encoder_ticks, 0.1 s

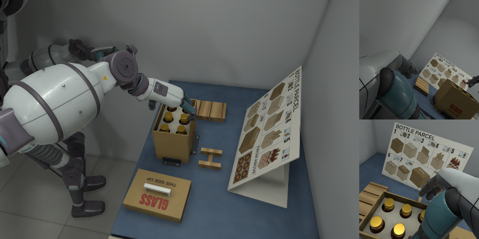R joints 82 83 -78 127 52 -58 86, 598 -360 219, 10 32 -94, 91 -41 -5, 111, tips 22 -8 153, 30 121 155, 6 124 154. L joints -19 5 0 138 66 -38 11, 407 46 144, 29 -91 -28, -94 -23 -24, 119, tips 21 13 152, 30 -130 154, 6 -130 154. Torso joints 539. Camera 528 -943 776, 11 69 -72, 98 -20 -3
2983,2987,1163,3488,2641,1387,3023,111,22,-8,153,30,121,155,6,124,154,1828,2105,2051,3615,2796,1617,2169,119,21,13,152,30,-130,154,6,-130,154,539

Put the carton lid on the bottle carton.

2978,3014,1163,3495,2628,1325,2968,104,22,-4,154,30,121,155,6,122,154,1829,2105,2051,3615,2795,1617,2169,119,21,13,152,30,-130,154,6,-130,154,539
